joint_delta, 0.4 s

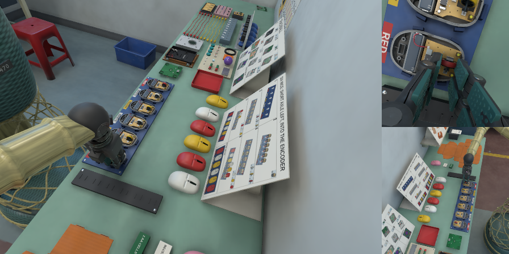R joints 103 47 68 126 92 64 -13, 582 -96 39, 0 19 -98, 100 -2 0, 22. Torso joints 578. Camera 837 -394 632, -7 66 -75, 96 25 13

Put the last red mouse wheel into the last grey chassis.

R504498497502498502509510
